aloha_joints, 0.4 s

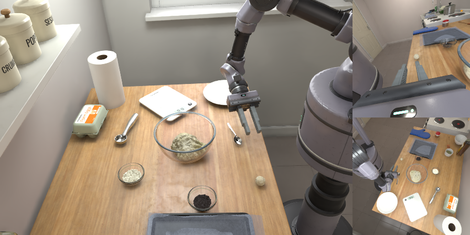R joints -7 63 105 23 89 -15, 279 223 94, -65 66 -38, 72 69 -3, 28. Torso joints 252. Camera 2 1019 813, 47 -62 -62, -82 -56 -6
[-0.119, 1.102, 1.840, 0.405, 1.557, -0.267, 0.25, 0.252]

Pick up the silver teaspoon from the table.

[-0.052, 1.175, 1.547, 0.224, 1.577, -0.152, 0.25, 0.252]
